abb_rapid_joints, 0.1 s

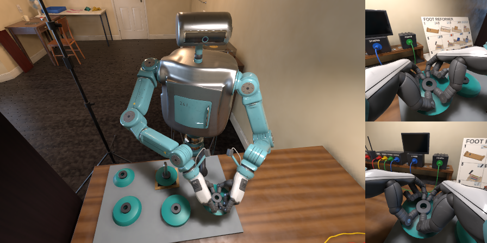R joints 75 1 -81 75 49 -41 74, 517 203 915, -21 60 -78, 95 32 0, 21, tips 14 21 108, 17 69 108, 6 45 63. L joints 18 30 -6 122 37 -71 54, 514 207 914, 18 -61 -78, -96 -28 0, 19, tips 13 -23 107, 17 -70 108, 6 -45 62. Torso joints 282. Base. Camera 820 150 1566, -71 -21 -67, -29 96 1
T_ROB_R: MoveAbsJ [74.8,0.6,-81.5,74.8,49.5,-41.4,73.6], vmax, fine, tool0;
T_ROB_R: g_MoveTo 20.8;
T_ROB_R: Set_thumb [13.8,20.9,108.0];
T_ROB_R: Set_index [17.0,68.8,107.6];
T_ROB_R: Set_middle [6.1,44.7,62.6];
T_ROB_L: MoveAbsJ [17.6,30.1,-5.9,121.6,37.0,-70.9,53.6], vmax, fine, tool0;
T_ROB_L: g_MoveTo 19.3;
T_ROB_L: Set_thumb [13.4,-23.1,106.7];
T_ROB_L: Set_index [16.8,-70.0,107.9];
T_ROB_L: Set_middle [6.2,-44.7,62.4];
Set_torso [282.0];
Set_base [0.0,0.0,0.0];

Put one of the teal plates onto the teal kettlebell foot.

T_ROB_R: MoveAbsJ [77.3,3.8,-79.2,82.5,51.2,-46.0,75.2], vmax, fine, tool0;
T_ROB_R: g_MoveTo 5.2;
T_ROB_R: Set_thumb [17.8,38.4,101.0];
T_ROB_R: Set_index [20.1,51.5,99.9];
T_ROB_R: Set_middle [6.1,44.7,62.5];
T_ROB_L: MoveAbsJ [23.4,28.5,-8.7,126.1,36.3,-78.5,58.3], vmax, fine, tool0;
T_ROB_L: g_MoveTo 4.4;
T_ROB_L: Set_thumb [18.0,-36.2,101.8];
T_ROB_L: Set_index [20.0,-53.9,100.9];
T_ROB_L: Set_middle [6.2,-44.7,62.3];
